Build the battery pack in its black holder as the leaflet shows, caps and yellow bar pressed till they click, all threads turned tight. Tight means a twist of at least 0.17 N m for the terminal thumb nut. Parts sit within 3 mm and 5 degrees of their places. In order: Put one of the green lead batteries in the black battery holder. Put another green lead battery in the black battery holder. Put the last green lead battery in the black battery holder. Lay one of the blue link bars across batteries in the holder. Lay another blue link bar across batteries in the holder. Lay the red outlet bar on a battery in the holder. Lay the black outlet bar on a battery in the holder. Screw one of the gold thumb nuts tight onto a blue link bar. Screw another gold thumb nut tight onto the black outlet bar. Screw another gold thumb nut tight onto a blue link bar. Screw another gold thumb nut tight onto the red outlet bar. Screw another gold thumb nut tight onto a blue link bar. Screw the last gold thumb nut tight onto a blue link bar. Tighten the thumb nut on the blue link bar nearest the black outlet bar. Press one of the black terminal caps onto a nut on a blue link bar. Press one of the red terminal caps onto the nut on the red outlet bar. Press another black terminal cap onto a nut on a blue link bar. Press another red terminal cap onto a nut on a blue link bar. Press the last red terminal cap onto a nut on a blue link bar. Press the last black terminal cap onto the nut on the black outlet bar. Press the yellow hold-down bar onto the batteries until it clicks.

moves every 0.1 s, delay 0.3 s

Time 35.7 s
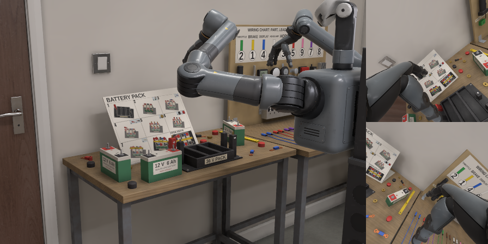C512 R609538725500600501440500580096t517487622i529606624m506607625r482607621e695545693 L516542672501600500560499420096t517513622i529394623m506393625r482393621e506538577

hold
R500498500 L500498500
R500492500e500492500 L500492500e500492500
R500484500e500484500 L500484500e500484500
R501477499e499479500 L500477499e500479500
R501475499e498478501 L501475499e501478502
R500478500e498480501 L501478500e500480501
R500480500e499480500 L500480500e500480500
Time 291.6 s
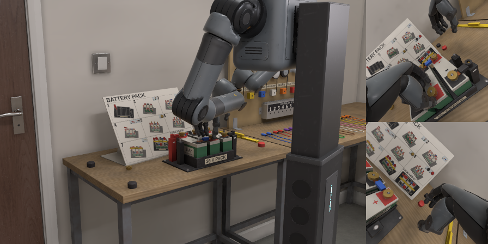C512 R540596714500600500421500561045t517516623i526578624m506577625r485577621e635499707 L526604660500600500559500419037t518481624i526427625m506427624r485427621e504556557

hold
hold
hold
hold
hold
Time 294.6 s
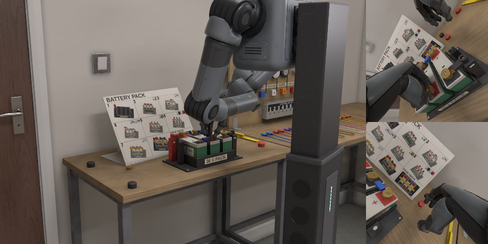C512 R540596714500600499421500561045t517516623i526578624m506577625r485577621e635499707 L529605659478596483562500422014t516468623i525437624m506439624r486442621e514558570

L500500501500528500500
L500500501500524499500
L500500501500519499500
L500500502500511500500
hold
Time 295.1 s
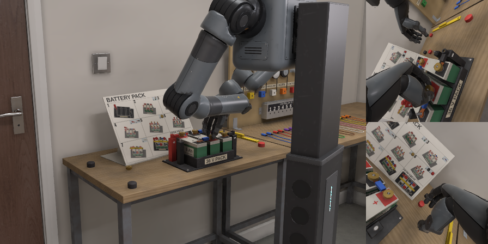C512 R540596714500600500421500561045t517516623i526578624m506577625r485577621e635499707 L529604659472596496516500401013t520468623i525437624m506440624r486442621e498552563

Lt499465483
hold
R500500501 Lt499473488i499518493m500507496
Lt499490497i500506498m500503499
L501501503t500501500i500499500m500499500r500499500
L501500503t500501500i500499500r500498500
L501499502t500501500i500498500m500497500r500497500
L501499501500501500500t500501500i500497500m500498500r500497500
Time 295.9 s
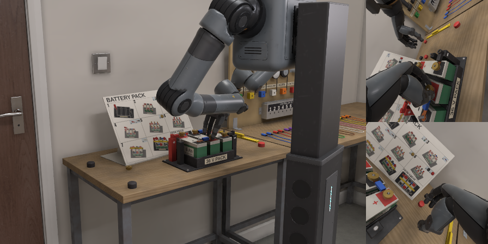C512 R540596714500600500421500561045t517516623i526578624m506577625r485577621e635499707 L529604659473596499504500400013t521468623i525437624m506440624r486442621e493550561

Lt499504500i501494500m500493500r499493500
Lt497510500i501490500m500489500r499487500
Lt496510499i501493500
Lt497505500i500497500r499492500
L500497500
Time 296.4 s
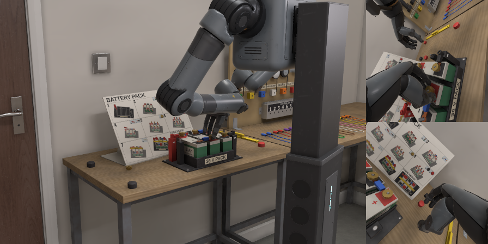C512 R540596714500600499421501561045t517516623i526578624m506577625r485577621e635499707 L529604660473596499503500400022t521473624i525433624m506436625r486438621e493549562

L500487500
L497476499500498500500e494496502
L487468496500491498500e493495498
L473467494500485497500
L459482490501479496500
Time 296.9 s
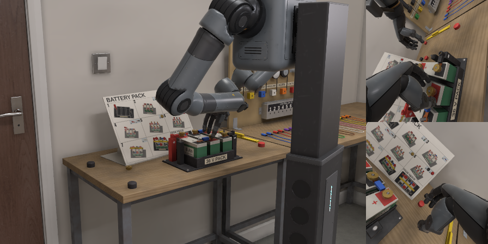C512 R540596714500600499421501561045t517516623i526578624m506577625r485577621e635499707 L529602660473596499503500400038t517481624i526426624m506426625r485426621e493549562

L447499488501475496500
L444511487501474496500
L446516487502473496500e501500482
L448518488503472496500
L450518488503473496500
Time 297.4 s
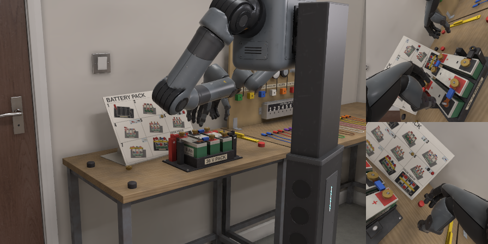C512 R540596714500600499421501561045t517516623i526578624m506577625r485577621e635499707 L512590656480598493534500406038t517481624i526426624m506426625r485426621e490548555

L450517488504473497500
L450517488504473497500
L450518487504473498500e503502500
L449518487504473498500e502501502
L449519487505475499500e502502505
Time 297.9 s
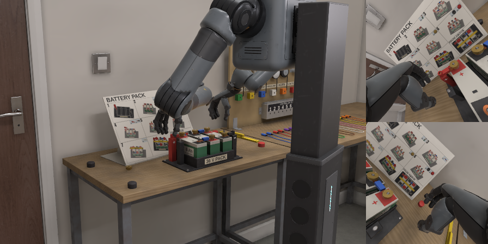C512 R540596714500600499421501561045t517516623i526578624m506577625r485577621e635499707 L483600649492599491576500435038t517481624i526426624m506426625r485426621e493549548

L452521488504477499500e502502507
L460522490503481500500e501502510
L469523492503486501500
L482523495502491501500
L492520499501496500500
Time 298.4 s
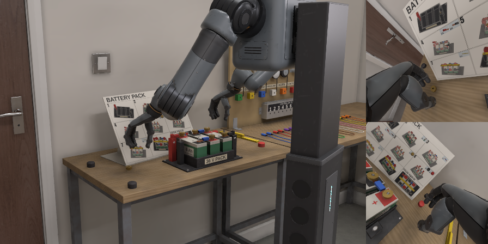C512 R540596714500600499421501561045t517516623i526578624m506577625r485577621e635499707 L456611642500600497598499479038t517481624i526426624m506426625r485426621e494550549

L498513500
L500504500500499501500
hold
hold
hold
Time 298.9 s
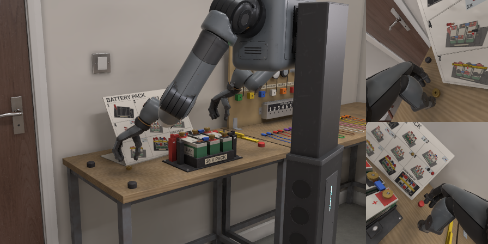C512 R540596714500600499421501561045t517516623i526578624m506577625r485577621e635499707 L446621639501600500600499494038t517481624i526426624m506426625r485426621e495551554

hold
hold
L499500499
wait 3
L500506502
L500513503
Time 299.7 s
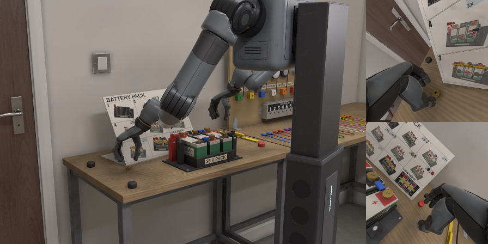C512 R540596714500600499421501561045t517516623i526578624m506577625r485577621e635499707 L446622639500600500600500495038t517481624i526426624m506426625r485426621e496551554

L501516502
L501517501
L500515500
L500511500501501500500
L500506500
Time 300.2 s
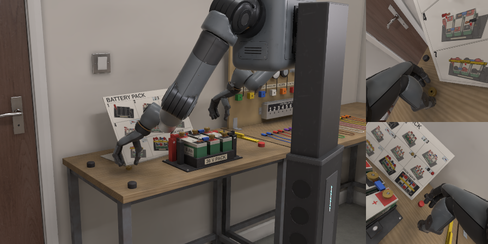C512 R540596714500600499421501561045t517516623i526578624m506577625r485577621e635499707 L446627640500600499600500495038t517481624i526426624m506426625r485426621e496552556

L500502500500500500500
hold
L500501499t500499500
hold
Lt500497500i500502500m500503500r500502500
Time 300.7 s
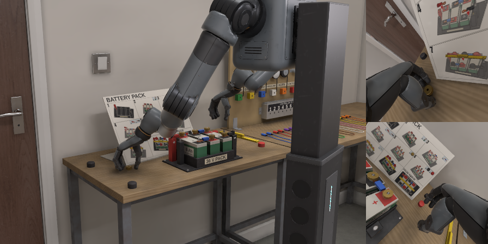C512 R540596714500600500421500561045t517516623i526578624m506577625r485577621e635499707 L446631640500600500600500494038t517481624i526426624m506426625r485426621e497552558

Lt500495500i500504500m500505500r500505500
Li500504500m500505500
Lt500495500i500504500m500505500r500504500
Lt500495500i500504500m500505500r500504500
Lt500495500i500504500m500505500r500504500
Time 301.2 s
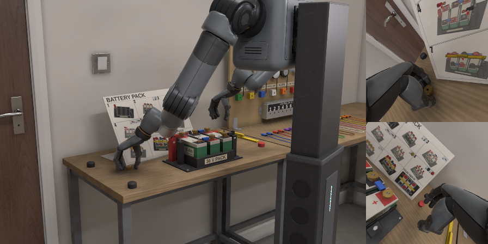C512 R540596714500600499421500561045t517516623i526578624m506577625r485577621e635499707 L446631640500600500600500494033t517479624i526429624m506430625r485429621e497552558

Lt500494500i500504500m500505500r500504500
L499501499t500494500i500504500m500505500r500504500
Lt500494500i500504500m500505500r500504500
Lt500493499i500504500m500505500r500504500
Lt500497499i500501500m500501499r500505500
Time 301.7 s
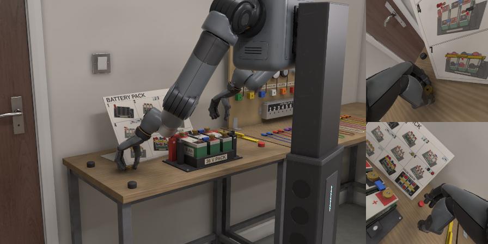C512 R540596714500600499421500561045t517516623i526578624m506577625r485577621e635499707 L446631640500600500600500494021t517474624i525435624m506437625r486435621e497552558

Lt501492498i500502499m500502499r501506500
Lt501487496i500504498m500503498
L500501499t502484496i499506498m500504498
L500499499i499507498
L501488499m500505498
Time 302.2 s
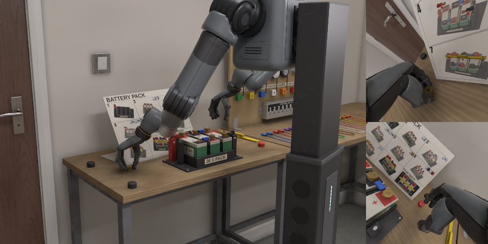C512 R540596714500600499421500561045t517516623i526578624m506577625r485577621e635499707 L446631640500600500600500494017t517472624i525437624m506440625r486442621e497552558

L505476498500502500500t501488497e494497487
L521471495500506500500e497497476
L538471491500509500500e504500469
L549473489500513500500e508500466
L554475490500515500500e508498468
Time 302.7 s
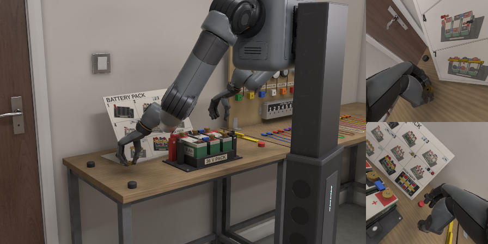C512 R540596714500600499421501561045t517516623i526578624m506577625r485577621e635499707 L448624639500600500600500492015t517470624i525437624m506439625r487444621e496552555

L557476494499517500500e507497474
L557477499499518500500e505498482
L557476506500518500500e504500491
L556476513500518499500e503503502
L553477519499517499500e503505512
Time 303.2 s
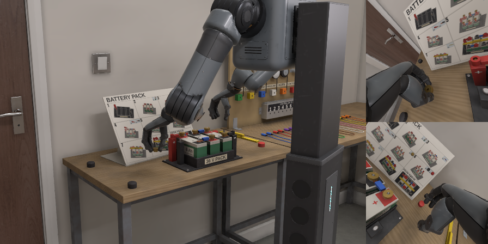C512 R540596714500600499421500561045t517516623i526578624m506577625r485577621e635499707 L477610635499600500594501465015t516470624i525437624m506439625r487444621e500551538

L549479522499515500500e504507519
L544483522500512500500e505507521
L537488519500510499500e505507520
L525499513500506499500e505505514
L514508507500503499500
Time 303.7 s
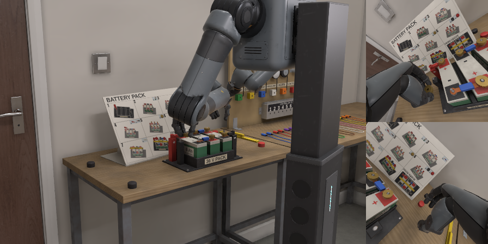C512 R540596714500600499421501561045t517516623i526578624m506577625r485577621e635499707 L505597644499600500579500439015t516470624i525437624m506439625r487444621e502553540

L506507503
hold
L500500500
hold
hold
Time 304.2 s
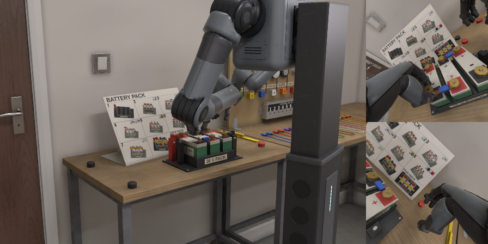C512 R540596714500600499421501561045t517516623i526578624m506577625r485577621e635499707 L515598649500600500574499432015t516470624i525437624m506439625r487444621e504555547

L500501500
L501502500
L501504500
L500505499
L500505499
L500505500
L500504500
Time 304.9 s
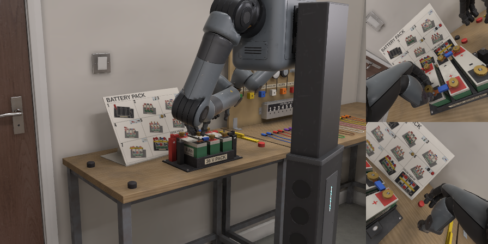C512 R540596714500600499421501561045t517516623i526578624m506577625r485577621e635499707 L516599649501600500574499432015t516470624i525437624m506439625r487444621e505555547

L500505500
L500506500
L500505500
L500504500
L501504500
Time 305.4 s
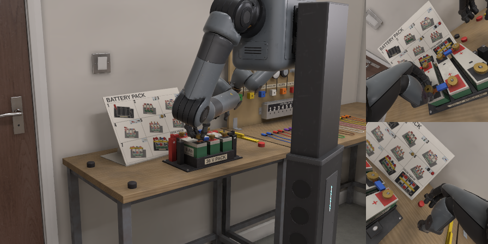C512 R540596714500600499421501561045t517516623i526578624m506577625r485577621e635499707 L515602649501600500574499432015t516470624i525437624m506439625r487444621e505555547

hold
L500500500
hold
hold
hold
hold
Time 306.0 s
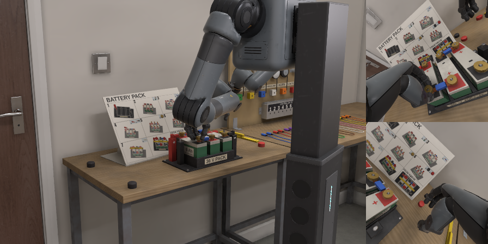C512 R540596714500600499421501561045t517516623i526578624m506577625r485577621e635499707 L515603649501600500574499432015t516470624i525437624m506439625r487444621e505555547

hold
L501501500t502489497
Lt501495499i500503499m500502499
Lt500501500i500499500m500499500
L500500499t500501500i500499500r500499500
L496501495t500502500i500498500m500498500r500498500
L493503490500500501500t500502500i500498500m500498500r500497500
L500502484t500504500i500497500m500496500r500495500
L512501483t500508500i501491500m500490500r499490500
L521501497i501494499r499490500
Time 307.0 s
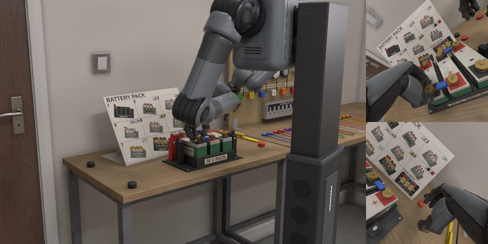C512 R540596714500600499421501561045t517516623i526578624m506577625r485577621e635499707 L514604648500600500574500432020t516472624i525434625m506437625r486443621e505555546

L526501514t501504500i500500499r499489500
L527500525500501499500i499507499e511508529
L525499530i499508499
L501500528i500505500m500511498
L477499523
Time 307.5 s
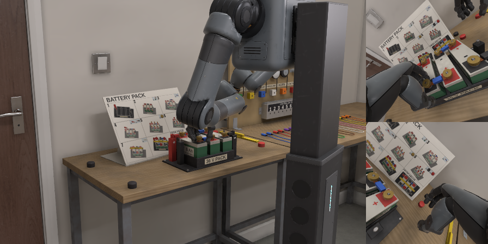C512 R539596714501600500421501561045t517516623i526578624m506577625r485577621e635499708 L520604647499600500575501434043t517479624i527420625m506420626r485429621e508556545

L467499503m500501500r500503500
L469499484i500501500r500501500e484493480
L477500478t500491499m500499500e486493476
R498500500 L488501478t499490499
L505501475t497488498
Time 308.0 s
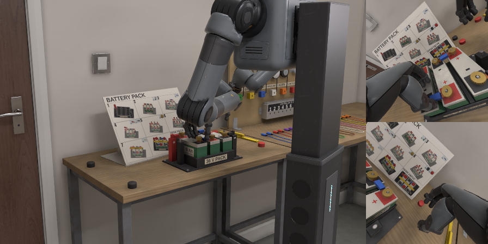C512 R540596714500600499421500561045t517516623i526578624m506577625r485577621e636499707 L515604655500600500573500432044t517487624i526426624m506428625r485427621e507557553

L523500476t498493499
L529500493t499500500
L528500514t500503501e512508520
R501500500 L528500526i499511499e512508531
L524500530i499512499e511507531
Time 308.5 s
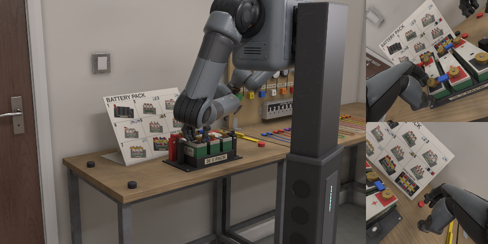C512 R539596714500600499421501561045t517516623i526578624m506577625r485577621e635499707 L516604643500600500574500433036t516476623i527420625m506427624r485427621e506555541

L501500528i500504500m500510498e501502525
R503500501 L477499522i500500501e489497515
R501499500 L466499502i500498501m500501500e484494496
R497499499 L469500483
R497500498 L477501478t500491499
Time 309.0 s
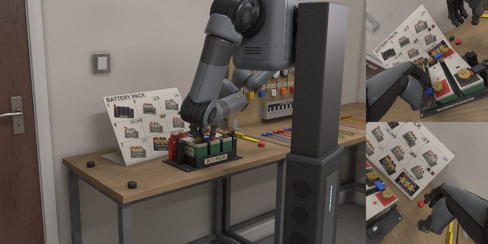C512 R540596714500600499421500561045t517516623i526578624m506577625r485577621e635499708 L521604657500600500574500432035t516479624i526429624m506427624r485426621e511558554

L488501479t499491499
R500500500 L505500475t498489498
R499500501 L524500475
L529500493t500499500e511504499
L527500514t500503501i500503499e510508521
